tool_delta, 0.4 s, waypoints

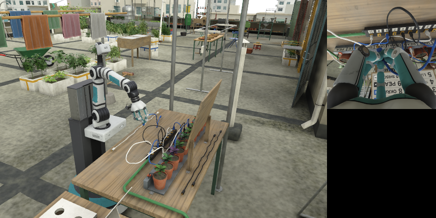R -115 747 1481, 35 93 -15, 93 -33 14, 5, tips 0 -6 138, 10 -4 145, 10 8 143, -9 8 143, -9 -3 145. Base. Camera 983, 1 40 92, 100 -3 0

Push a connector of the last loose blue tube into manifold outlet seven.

R525573548475493547527t500521481i457515449m473469456r526469457l544515447 B500500500
